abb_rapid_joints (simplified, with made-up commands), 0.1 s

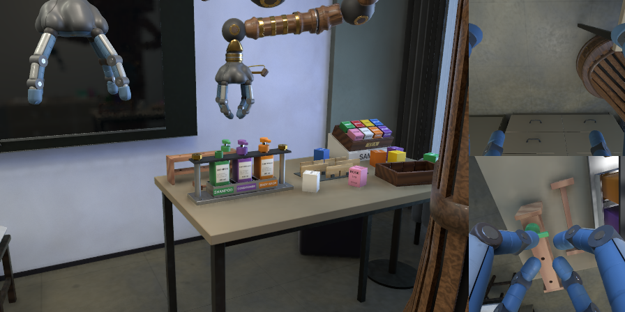R joints 67 58 -99 93 58 -84 -53, 637 -394 233, -1 1 -100, 12 99 1, 32, tips 0 -27 177, 25 0 176, 0 24 176, -25 0 176. L joints -50 57 86 104 -58 -101 48, 651 265 360, 0 0 -100, 13 -99 0, 195, tips 0 110 179, 110 0 179, 0 -110 179, -110 0 179. Torso joints 653. Base. Camera -4 834 418, 45 -86 -24, -89 -46 0
T_ROB_R: MoveAbsJ [66.9,58.1,-99.5,92.9,57.9,-83.6,-52.7], v10, fine, tool0;
T_ROB_R: g_MoveTo 32.0;
T_ROB_R: Set_thumb [0.0,-27.4,177.4];
T_ROB_R: Set_index [24.8,0.0,176.4];
T_ROB_R: Set_middle [0.1,24.2,176.3];
T_ROB_R: Set_ring [-25.0,0.2,176.3];
T_ROB_L: MoveAbsJ [-50.2,57.1,86.4,104.2,-58.1,-100.5,47.6], v10, fine, tool0;
T_ROB_L: g_MoveTo 195.4;
T_ROB_L: Set_thumb [0.0,109.7,178.9];
T_ROB_L: Set_index [109.8,0.0,178.8];
T_ROB_L: Set_middle [0.0,-109.8,178.8];
T_ROB_L: Set_ring [-109.8,0.0,178.8];
Set_torso [652.5];
Set_base [0.0,0.0,0.0];

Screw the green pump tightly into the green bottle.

T_ROB_R: MoveAbsJ [62.7,58.5,-99.1,84.7,58.6,-79.2,-64.0], v400, fine, tool0;
T_ROB_R: g_MoveTo 21.4;
T_ROB_R: Set_thumb [0.0,-24.7,176.6];
T_ROB_R: Set_index [22.4,0.0,175.7];
T_ROB_R: Set_middle [0.1,21.8,175.6];
T_ROB_R: Set_ring [-22.6,0.2,175.6];
T_ROB_L: MoveAbsJ [-50.2,57.1,86.3,104.2,-58.1,-100.6,47.6], v10, fine, tool0;
Set_base [0.1,0.1,0.0];
